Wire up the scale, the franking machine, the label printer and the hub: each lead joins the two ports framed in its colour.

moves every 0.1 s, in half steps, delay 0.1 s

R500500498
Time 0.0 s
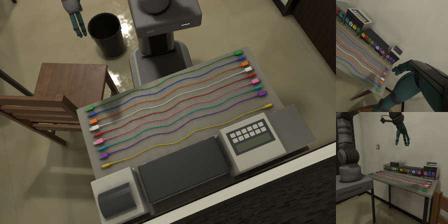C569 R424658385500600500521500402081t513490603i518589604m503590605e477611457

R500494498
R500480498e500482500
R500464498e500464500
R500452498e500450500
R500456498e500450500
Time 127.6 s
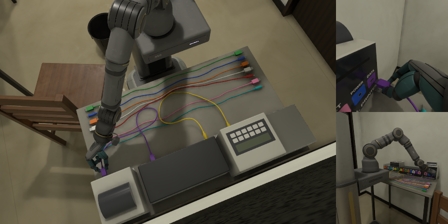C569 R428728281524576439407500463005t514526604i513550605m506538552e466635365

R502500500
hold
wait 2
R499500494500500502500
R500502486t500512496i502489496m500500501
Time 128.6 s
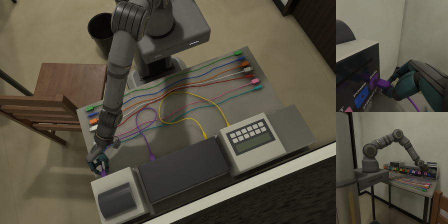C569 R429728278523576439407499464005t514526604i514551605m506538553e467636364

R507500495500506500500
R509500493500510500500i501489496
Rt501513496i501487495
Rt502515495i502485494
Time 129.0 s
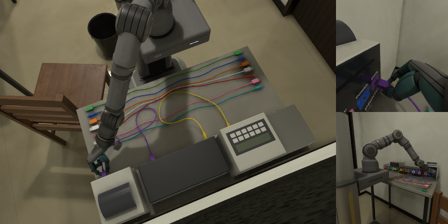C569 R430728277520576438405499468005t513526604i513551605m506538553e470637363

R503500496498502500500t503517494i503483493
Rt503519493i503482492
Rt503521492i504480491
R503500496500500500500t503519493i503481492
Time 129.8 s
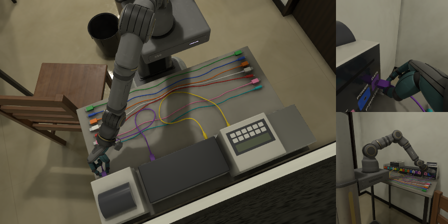C569 R430728278519576438405499469005t513527604i517551606m506538553e472637363

R497500510t503507498i498492497
Rt503506499i499494498
hold
Ri500494498m500500501
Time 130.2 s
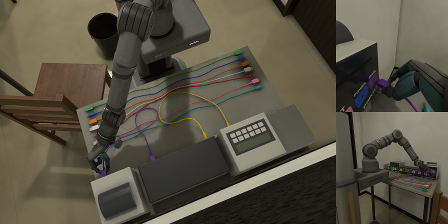C569 R429728279519576438405499469006t516525605i513551605m506538553e471636363

Rt500507498
R500500500500498500500t499508498i501493498
R498500498498490502500t499509497i501491497
R497500495495482503500
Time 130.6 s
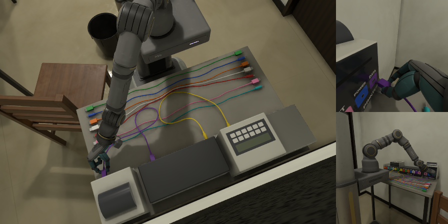C569 R429729279520576438405499468006t515526605i513551605m506538554e471636363

R495498493495480503500t500510497i502490497m500500499
R497498493495484503500
R501498494
R503500494
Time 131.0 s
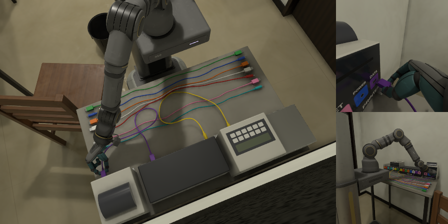C569 R429728278525575438409495458006t515526604i514551605m506538553e464637364

R505500493
R505500493
R505500493500506500500
R509500493500510500500t500511497i501489497
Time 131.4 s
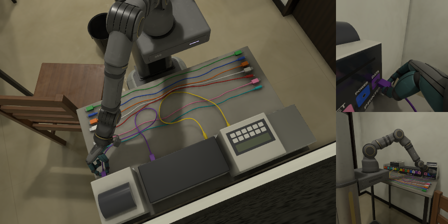C569 R429728277525574438409495458006t514526604i514551605m506538553e464637364

Rt501513496i502487496
Rt502515495i503485494
Rt502517494i503483493
Rt503520493i503481492
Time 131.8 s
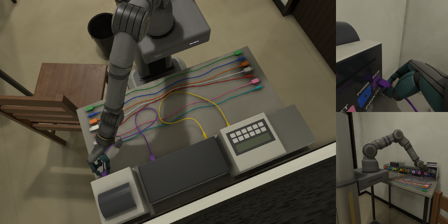C569 R430728277522575437408496462005t514526604i514550605m506538553e467637363

Rt502522492i503479491
hold
Rt502520493i502480492
R503498496t502518493i501482492
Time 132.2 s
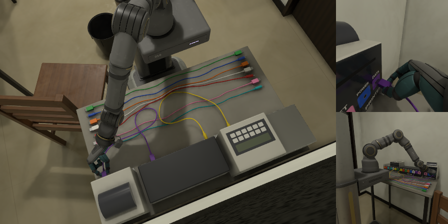C569 R430728277522575437407496462005t514527604i514550605m506538553e467637363

R502498500t503517494i502483494
R499500506t502516494i503485494
R496500512t502515495
Rt501513496i502486495
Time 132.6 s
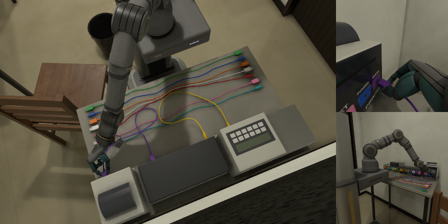C569 R430728278522574437408495462005t515527604i514551605m506538553e467637364

Rt500508497i500491497
R500500502t500506498i500494498
Rm499500501
hold
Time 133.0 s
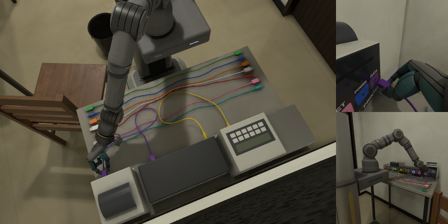C569 R429728279522574437408495462006t515526604i513551605m506538553e467636364

Rt500508498i501493498
R498500498498494498500t500510497i502490497
R495498495498484498500
R495498491498484498500m500500499
R497498490
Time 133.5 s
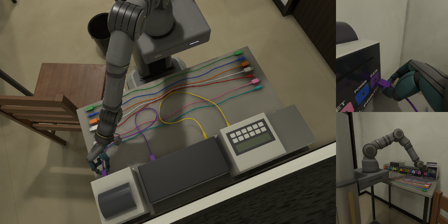C569 R429729279525574437409496459006t514526604i514551605m505538553e464636365

R503500490
R505500493
R507500495500504500500
R509500493500510500500t501511497i501489496
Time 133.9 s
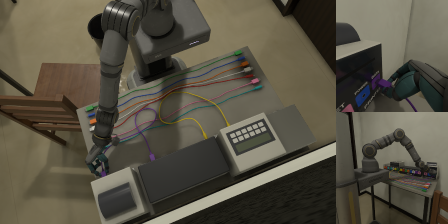C569 R429728277528574438411496455006t514526604i514551605m505538553e461637365

R509500493500510500500t501513496i502487495
Rt502516495i503485494
Rt502518494i503484494
Rt503520493i503482493
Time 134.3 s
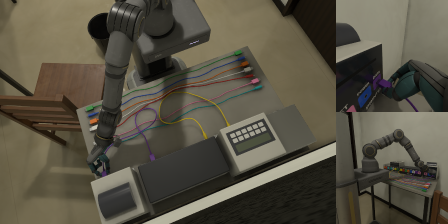C569 R430728277525574437409496460005t513526604i514550605m505538553e464637364

Rt503522492i503480492
hold
Rt503521492
R502500498t503519493i503483493
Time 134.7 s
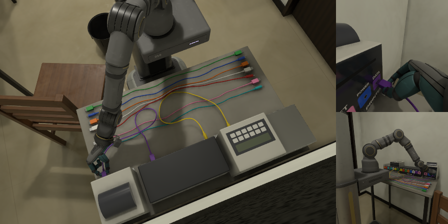C569 R430728277525574437409496460005t513526604i513550605m505538552e465637364

R502500502t503517494i503484494
R499500506i503485494
R497500510t502516495i503485495
R497500510t501512496i502489496
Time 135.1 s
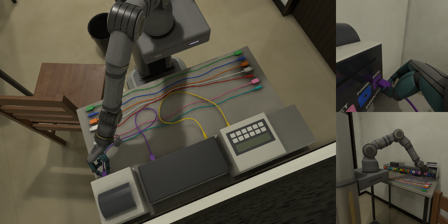C569 R430728277525574437409496460005t514526604i513550605m505538552e465637364

R497500508t500507498i500493498
Ri500493498m500500501
Rt500506499
Ri501493498
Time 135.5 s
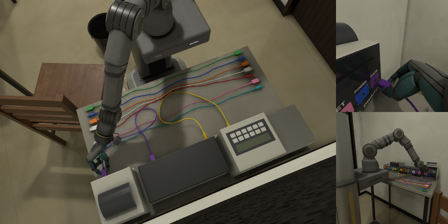C569 R429728279525574437409496460006t514526604i513551606m505538553e464636365

Rm500500501
R498500498494494497500t501510497i502490497
R497500495488486496500
R495500493487486494500t500511497i501489497m500500499
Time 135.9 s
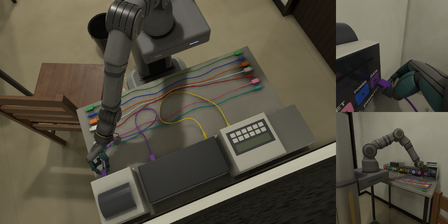C569 R429728279526572436409496458006t514526604i513551606m505537554e461637365

R499500492492490497500i501488496
R503500490
R505500493i502489496
R507500493500504500500
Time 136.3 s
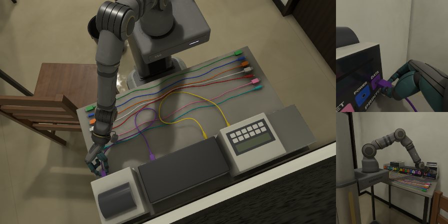C569 R429728277531569435412496453005t514526605i513551606m505537553e457638366

R509498493500510500500
R509500493500510500500t501514496i502487496
R507498495t502516495i502485495
Rt503518494i503483493
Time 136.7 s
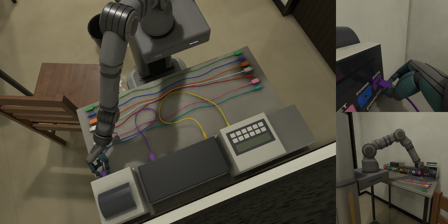C569 R430728277529569434410496457005t513526604i513551605m505537553e460638365

Rt504519493i504480492
Rt504521492i504478491
Rt503523491i504478490
R503500494t504529486i506472485
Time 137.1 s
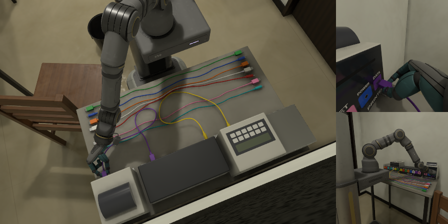C569 R430728277528569433409496458004t513527604i513551606m505537553e461638365

R501500492500502498500i506471484
R503502492t504529486
R507504493500502498500
R511502494500502498500
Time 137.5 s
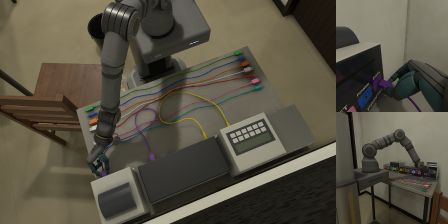C569 R430728277528569433409497458004t513527604i513550605m505537553e461638365

R511498494
R509494493500502500500
R505494491500502500500
R505496491500502500500
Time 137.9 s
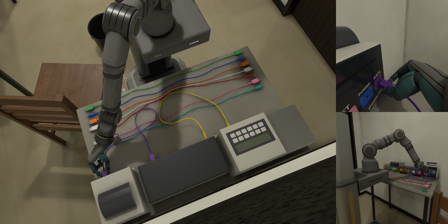C569 R430728277527569433408497460004t513528604i513551605m505537553e462638364

R505500491498502500500
R507502491
hold
R507502491500500500500
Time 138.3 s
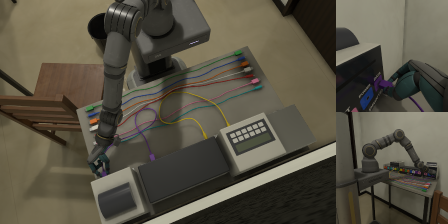C569 R430728276526569432408497461004t512528604i513551605m505537553e463638364

hold
hold
R510500489500510502500
R512500486500518502500t508536479i509464476
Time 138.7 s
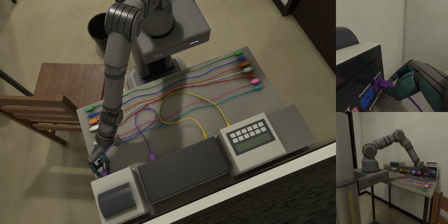C569 R430728276526569432408498462004t512528604i513551605m505537553e464638364

R516500484500522500500t508538477i509462474
R517500480500516500500t509538477
R515500482498510500500
Rt508537477i509461473
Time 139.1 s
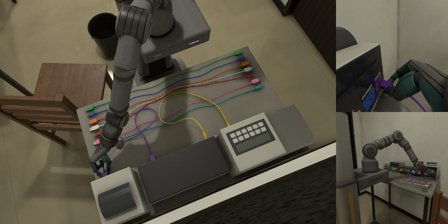C569 R431728276518569430404497472003t510529604i513551605m505537553e470639362

hold
hold
R510502485
Rt510533480i510458472
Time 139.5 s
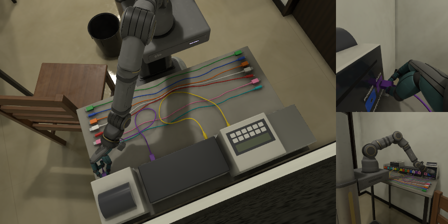C569 R431728275517569429403497475001t508532602i513553606m505537553e472639362

Rt509529484i508462478
R505500493502496500500t504513495i503482494
R498500498t500499500i500501500
R498500500502496500500t500499500
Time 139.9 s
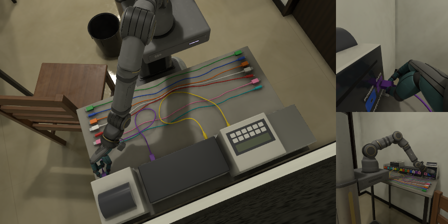C569 R431728275517569430404497474003t507531602i512555606m505537553e472639362

R498500500t501499500i500501500
Rt501499500i500501500
Rt501497500i500503500
Rt500497500
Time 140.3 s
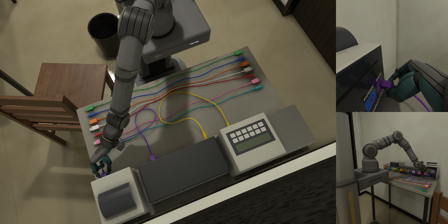C569 R431728275518570430404497473006t507528602i512557606m505537553e471639362

hold
Rt501498500i500500499m500500501
Rt503498501i500498499m500499505
R497502506504496501500t503497502m500498506
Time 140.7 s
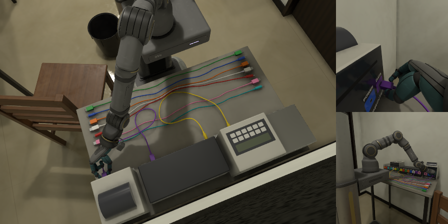C569 R431728275518569430404497473010t508525602i512558606m505537553e471639362

R494504511508490499500t503498502
R490504517510486499500i500499500m500501505
R489504519510486499500t502499500
R492504513508490499500i500499500m500501503
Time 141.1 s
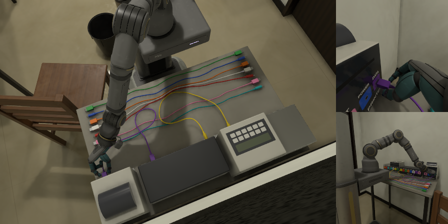C569 R429729278522573435406499466011t512523604i512557605m505536561e466637364

R497502508
hold
hold
hold
R498500502500498500500
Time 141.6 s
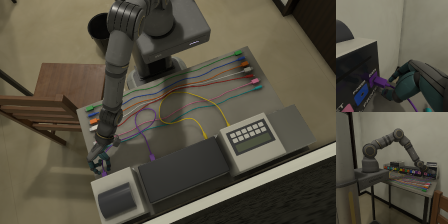C569 R429729279524574437407500464012t512522604i513557605m505536562e465636364

R496502501t500502500i500497500
Rt500504500i500495500
Ri500495500
Rt500503500i500495500
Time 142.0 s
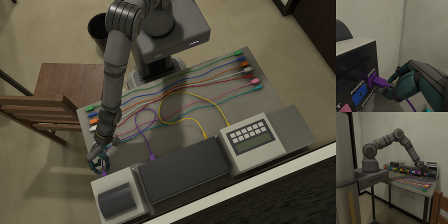C569 R429730279525574438407500463007t512525604i513553605m505536562e463637365

Rt500503500i501495500
Rt500503500i501494500
Rt500503500i501494500
Rt500503501i500494500
